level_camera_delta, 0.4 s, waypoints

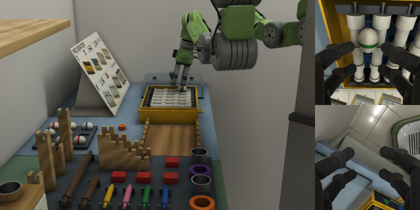R 317 375 1581, 0 100 0, 51 0 -86, 34, tips 18 -25 147, 18 25 147, -18 25 147, -18 -25 146. L 78 429 1420, -22 97 2, -8 0 -100, 35, tips 19 26 146, 18 -26 147, -18 -24 146, -18 24 146. Base. Camera 1363, -1 34 94, 100 2 0

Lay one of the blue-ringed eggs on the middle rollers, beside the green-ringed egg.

R500500500500500500501t500500500i500500500m500501500r500500500 L429481452500499500501m500499500r500501500 B500500500
